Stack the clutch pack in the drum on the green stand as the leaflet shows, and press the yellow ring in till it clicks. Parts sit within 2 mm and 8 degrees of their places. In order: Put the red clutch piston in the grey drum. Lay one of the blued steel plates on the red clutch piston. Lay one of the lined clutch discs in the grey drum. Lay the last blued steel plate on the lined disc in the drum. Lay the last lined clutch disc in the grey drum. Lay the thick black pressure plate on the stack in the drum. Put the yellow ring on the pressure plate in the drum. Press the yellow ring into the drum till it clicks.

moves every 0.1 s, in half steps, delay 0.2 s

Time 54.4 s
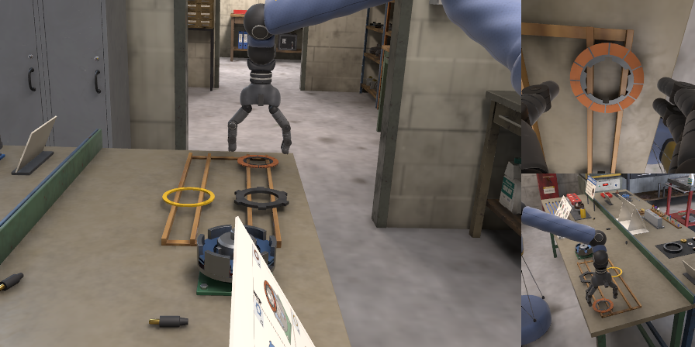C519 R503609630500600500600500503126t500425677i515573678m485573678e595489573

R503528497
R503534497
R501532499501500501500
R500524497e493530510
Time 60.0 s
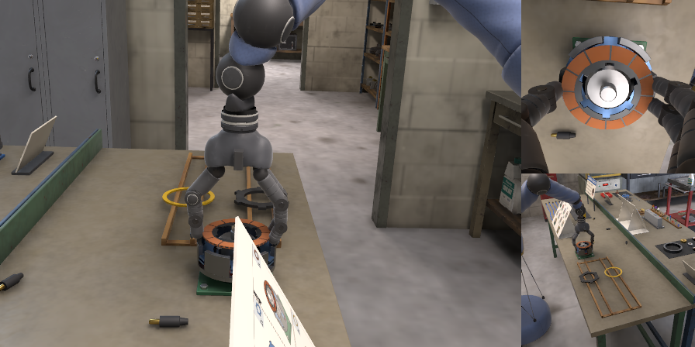C519 R494602469500600501600500502110t500431677i515563678m485564678e560466541

hold
Rt500504500i500497500m500497500
Rt500499500i500500501m500500501
Rt500499500i500501500m500501500
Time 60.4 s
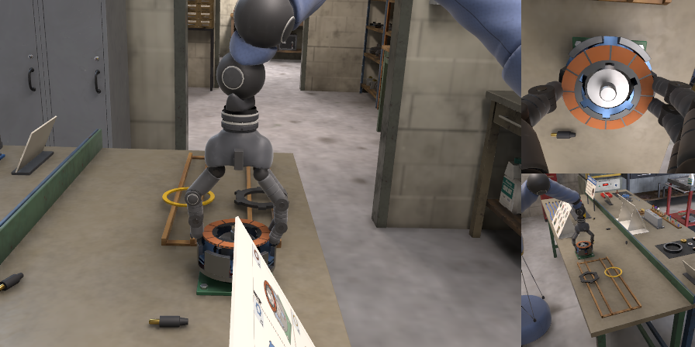C519 R494602469500600500600500502110t500431677i515563678m485564678e561466541

Rt500498500i500503500m500503500
Rt500497500i500504500m500504500
Rt500495500i500508500m500507500
Rt500497500
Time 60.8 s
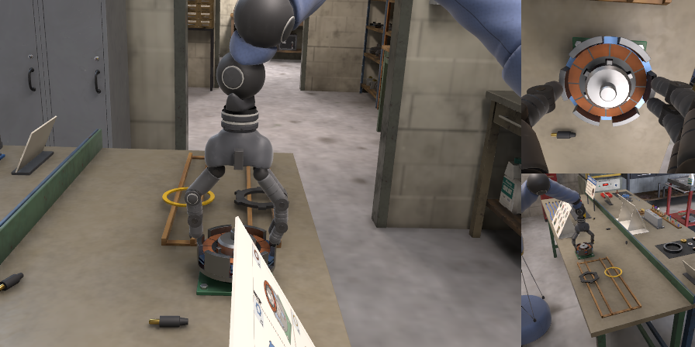C519 R494602469500600500600500502114t500429677i515565678m485566679e561466541

hold
hold
hold
hold
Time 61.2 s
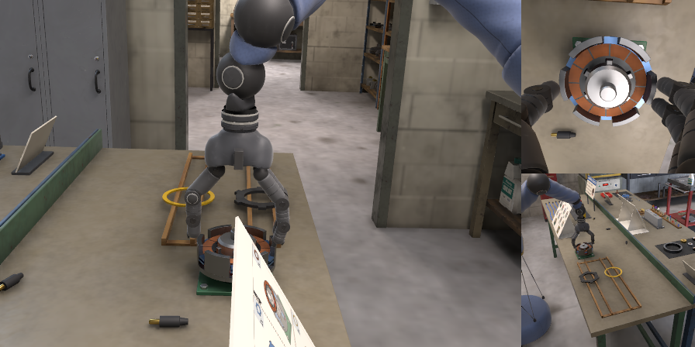C519 R494602469500600500600500502124t500426677i515572678m485571679e561466541

hold
R503478508i500501500m500502500
R506460525
R511464558
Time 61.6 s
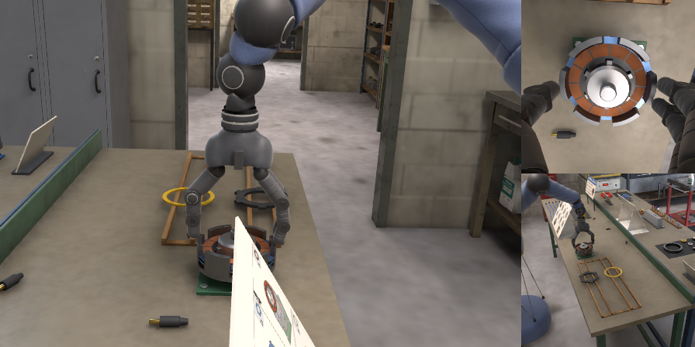C519 R494602470500600500600500502124t500426677i515572678m485572679e561466541

R516484587e559524560
R516496604e561536567
R515502609
R516504607501500499500
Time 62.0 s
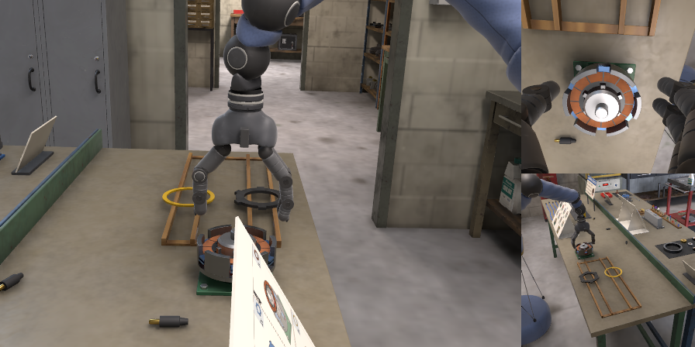C519 R496596484499600500600501502125t500426677i515573678m485573679e571466549

R519508607
R519512607
R518516609e552548550
R516520607e549552547
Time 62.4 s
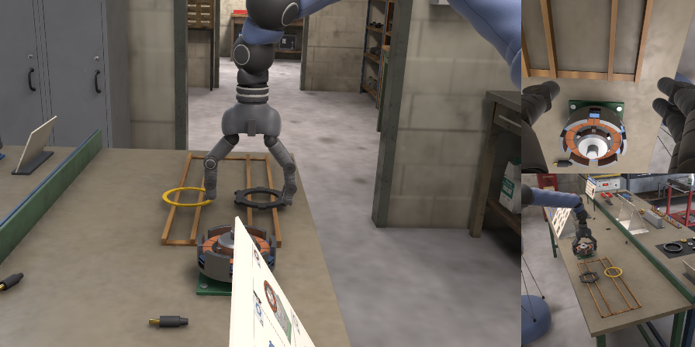C519 R499598507500600499600500503125t500426677i515573678m485573679e585474561

R516522607e546544539
R516522607e543512519
R516520604503500500500e538504512
R515516597
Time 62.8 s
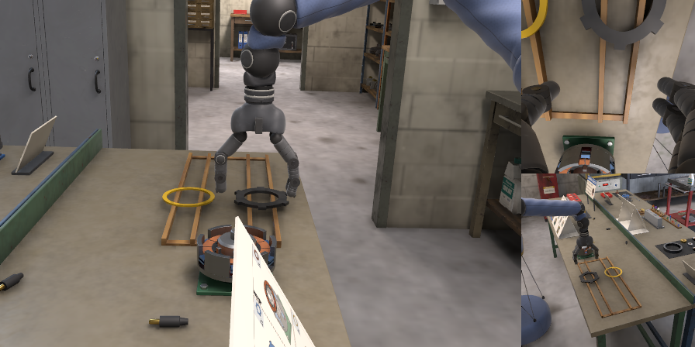C519 R502603530500600499600500502125t500426677i515573678m485573679e597483571

R515516589
R512514575
R510510556
R508504530
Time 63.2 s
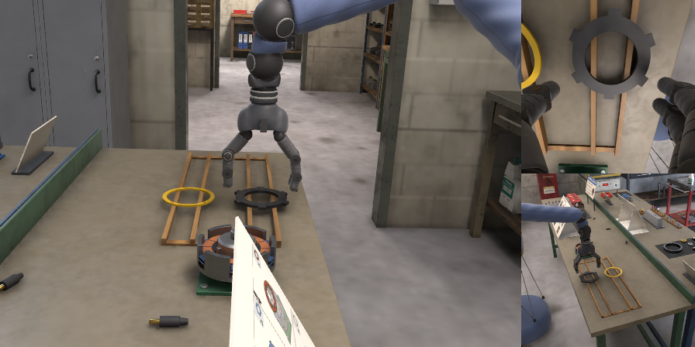C519 R505607550500600499600500503125t500426677i515573678m485573679e605486575

R503498508
hold
hold
R501512499
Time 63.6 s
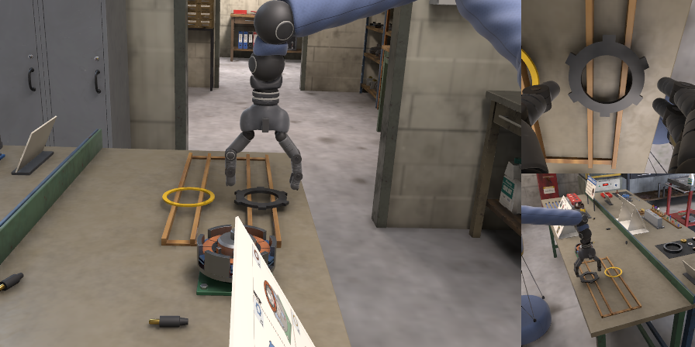C519 R506608556500600500600500502125t500426677i515573678m485573679e608488576

R500528500
R501534501
R501530501501498501500
R501524499
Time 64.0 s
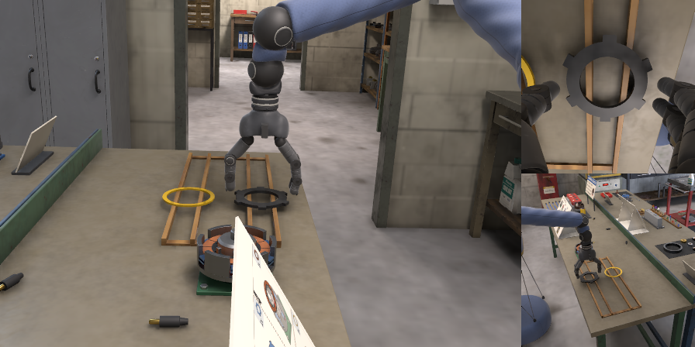C519 R505613556500600500600500502125t500426677i515573678m485573679e606489577

R501516496t500505500i500497500m500498500
R501506499t500506500i500496500m500497500
R501500499i500496500
Rt500498500i500496500m500497500
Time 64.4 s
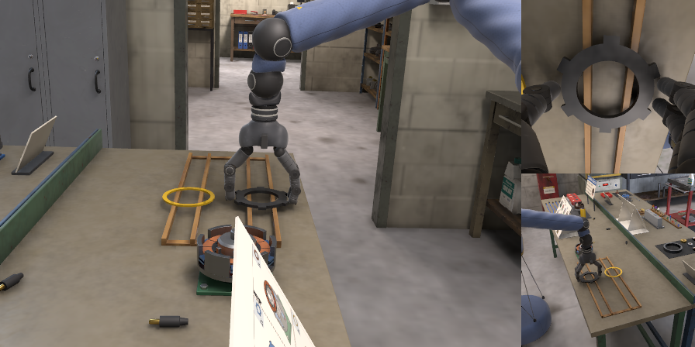C519 R505618556500600500600500503120t500429677i515571678m485572679e605492577

R503498497i500496500m500497500
Ri500496500m500496500
Ri500495500
Ri500501500m500496500
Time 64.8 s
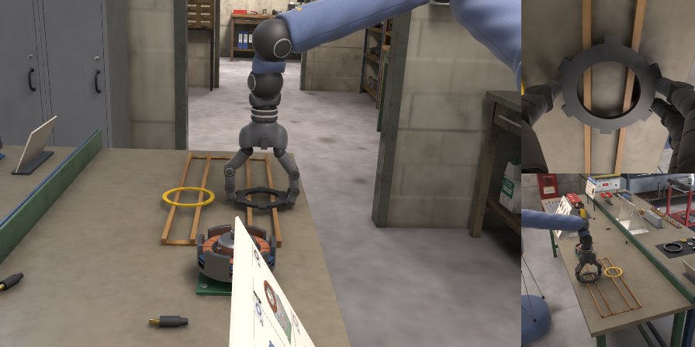C519 R505618556500600500600500503118t500428677i515567678m485569679e605492577

Ri500501500m500496500
Ri500501500
Rt500504500i500499500m500500499
Rt500509501i500495500m500497500
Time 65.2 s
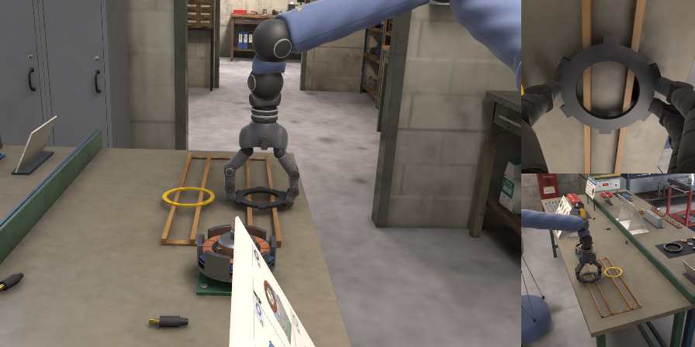C519 R505618556500600500600500503117t500427677i515567678m485565678e605492578

Rt500514501i500491501m500493501
R503492500t500516501i500488501m500488501
R504476498
R501454496t500516500i500487500m500487500
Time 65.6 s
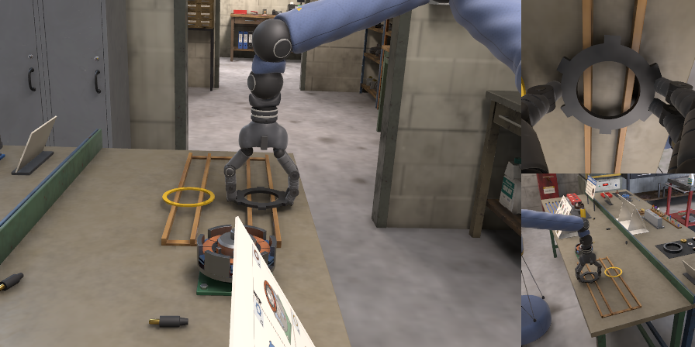C519 R505618556500600500600500503112t500431677i515565678m485565678e605492577

R498428484
R496414469
R493424438t500516501
R490446410
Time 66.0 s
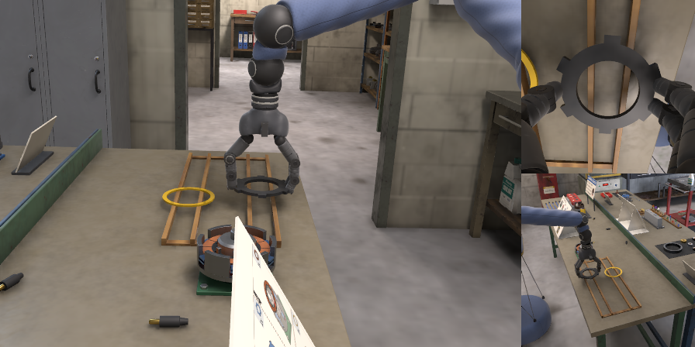C519 R505608555499600500600501503111t500431676i515564678m485564678e607488576

R488466394
R486474390e453474474
R488478389e451476473
R489480390e450474469
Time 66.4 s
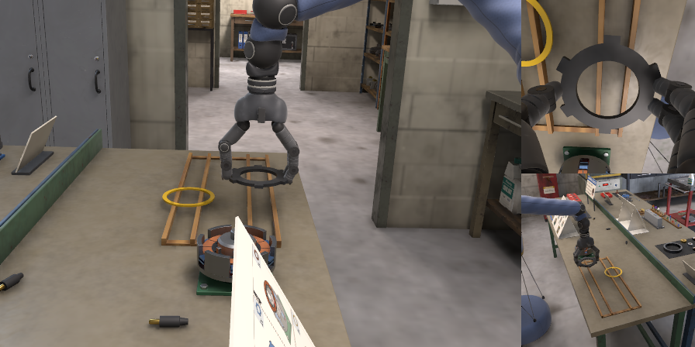C519 R503598536500600501600500503111t500431676i515564678m485564678e602479570

R489480387e448472464
R488482386
R486486387497498500500
R488488389
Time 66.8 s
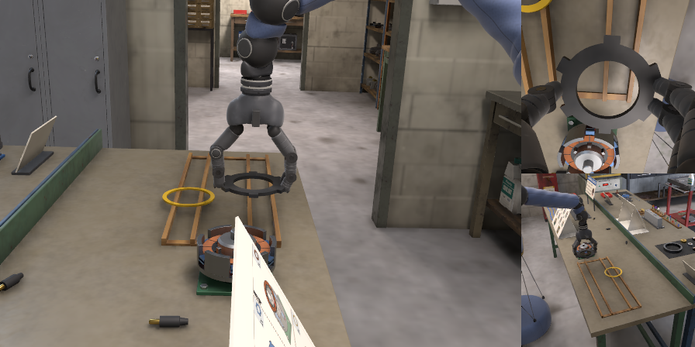C519 R500595513500600502600500503111t500431676i515564678m485564678e592471563

R486492387
R488494389
R488496391e438488452
R489500398e440498459
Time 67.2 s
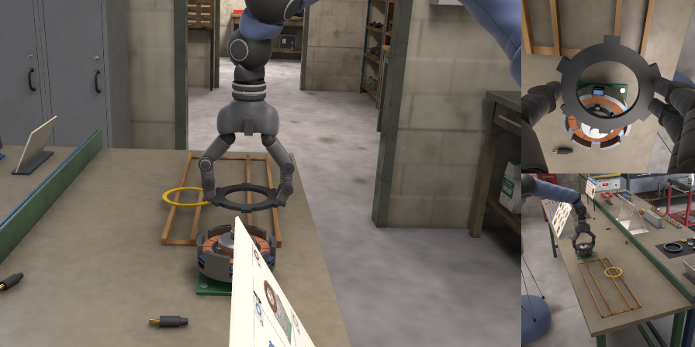C519 R497594490500600501600500504111t500431676i515564678m485564678e579464551

R493516421e440528484
R495528445e448544503
R498534473e465540508
R501528490
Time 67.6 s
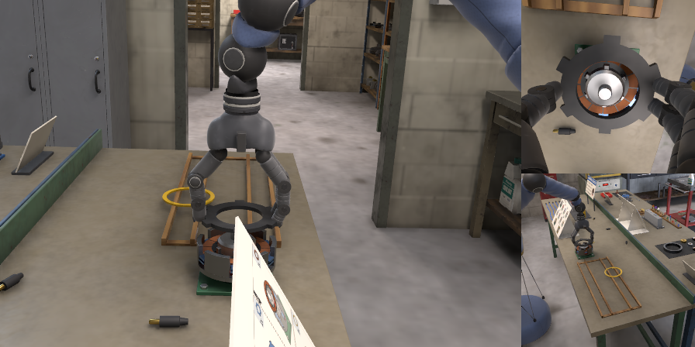C519 R495597471501600501600499504111t500431676i515564678m485564678e565462542

R503512497
R503500497
hold
hold
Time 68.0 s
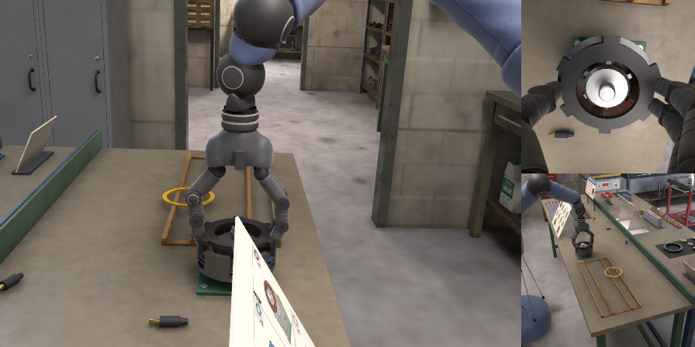C519 R495602469500600500600500504111t500431676i515564678m485564678e560467542

hold
R501498499500498500500
R501500499
R500498497500498500500
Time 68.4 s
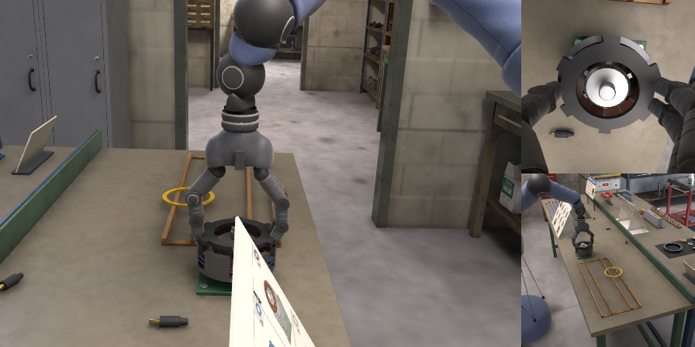C519 R495602469500600500600500504111t500431676i515564678m485564678e560467542

hold
hold
hold
hold
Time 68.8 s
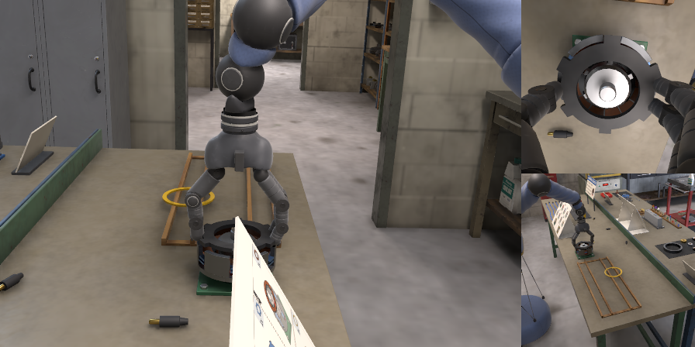C519 R494603469500600500600500506111t500431677i515564678m485564678e560467542

R501498499t500508501i500494501m500494501
Rt500499500i500499500m500499500
Rt500498500i500501500m500501500
Rt500498500i500503500m500503500
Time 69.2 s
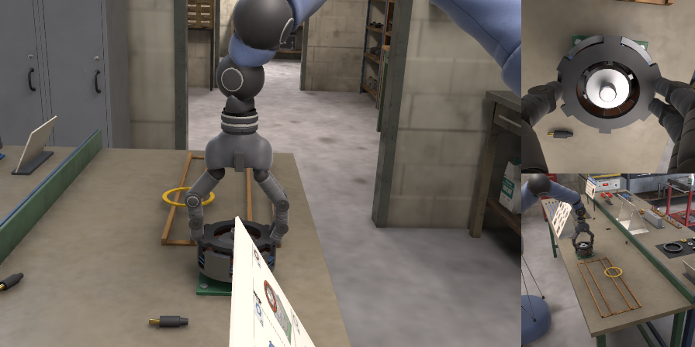C519 R494603469500600500600500506112t500431677i515565678m485565678e560468542

Rt500496500i500504500m500504500
Rt500495500i500507500m500507500
Rt500497500
Rt500499500
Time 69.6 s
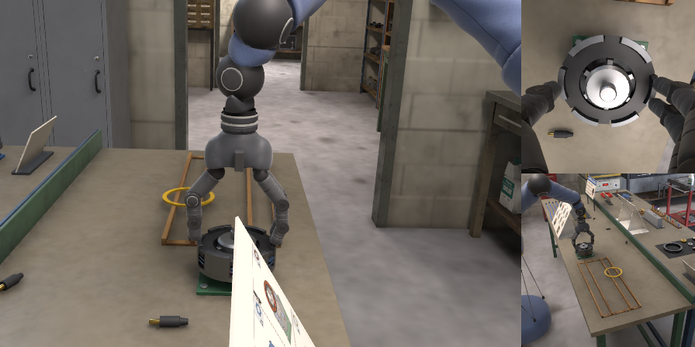C519 R494603469500600500600500506119t500427677i515568678m485568678e560467542

Rt500501500
hold
hold
hold
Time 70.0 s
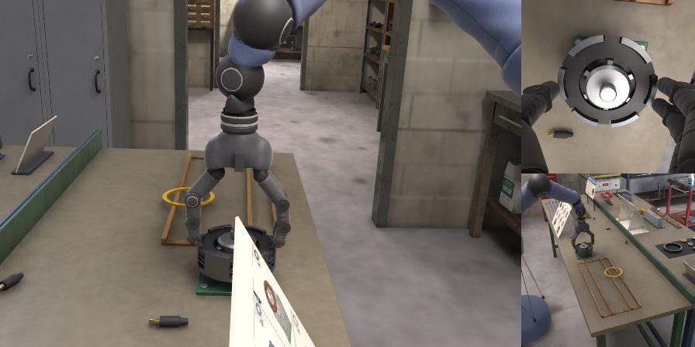C519 R494603469500600500600500506124t500426677i515572678m485572678e560468542

R499476504t500499500i500501500m500501500
R496458516
R485460544m500501500
R476478574
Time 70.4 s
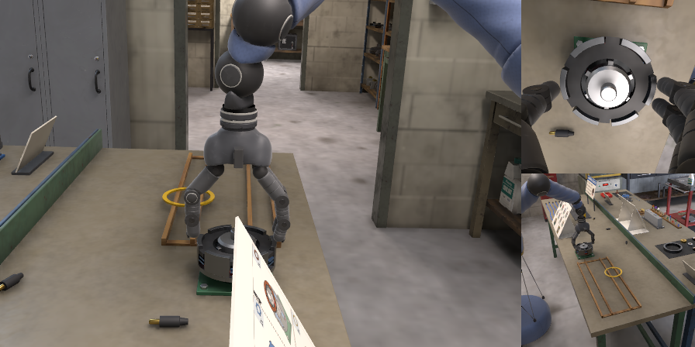C519 R494600470500600500600500506125t500425677i515573678m485572678e561467542

R468492591e526524536
R465498597e522528535
R465502597503502500500e518524531
R467504595
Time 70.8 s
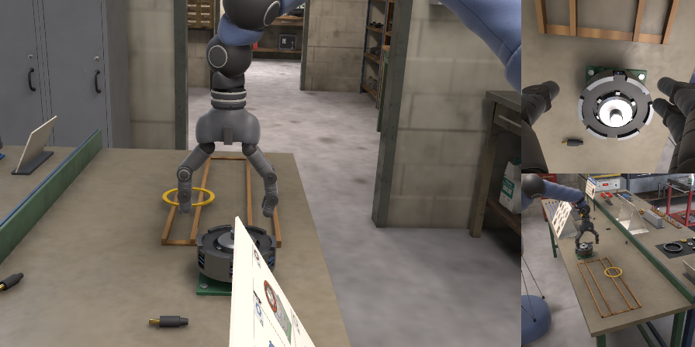C519 R488596486501600499600499506126t500425677i515573678m485573678e568468548

R470508595
R470512595
R467516595501502501500
R465518594
